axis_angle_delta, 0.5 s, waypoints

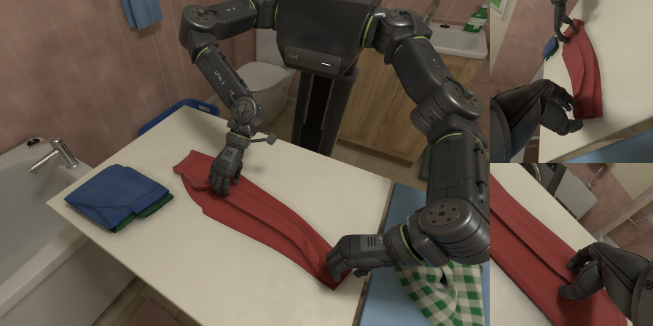R 599 12 21, 8 0 -100, 100 4 8, 32, tips 12 17 104, 18 61 105, 3 62 105, -11 62 102, -23 64 91. L 652 339 48, 18 3 -98, -22 98 0, 24, tips 12 -21 105, 18 -57 105, 3 -58 105, -11 -58 102, -24 -60 92. Base. Camera 923 292 540, -57 -41 -71, -57 82 -2

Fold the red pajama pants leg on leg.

right position: 0.3 0.1 -0.2; rotation: -0.21 -0.63 0.74 0.7; gripper: 2.2; thumb: 0.0 0.5 0.1; index: 0.0 -0.4 0.1; middle: 0.0 -0.7 0.0; ring: 0.0 -0.7 0.0; little: 0.0 -0.7 0.0
left position: 0.0 0.0 0.0; gripper: 2.4; thumb: 0.1 0.0 -0.1; index: 0.0 -0.1 0.0; middle: 0.0 0.0 -0.1; ring: 0.0 0.0 0.0; little: 0.0 0.0 0.0
base: 0.0 0.0 0.0
